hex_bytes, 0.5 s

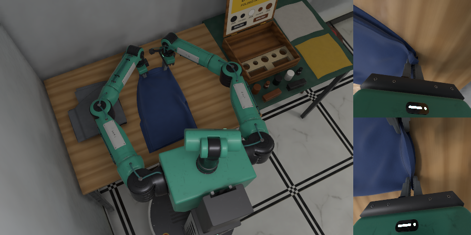R -29 1541 1009, -14 98 -13, -42 6 90, 8. L -143 1539 956, 15 99 0, -42 6 91, 7. Base. Camera 1559, 2 91 41, 100 -3 0

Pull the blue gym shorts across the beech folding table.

81D7F17887E07FD7F7EED7EC7E777B7DE7FE804F46800800800
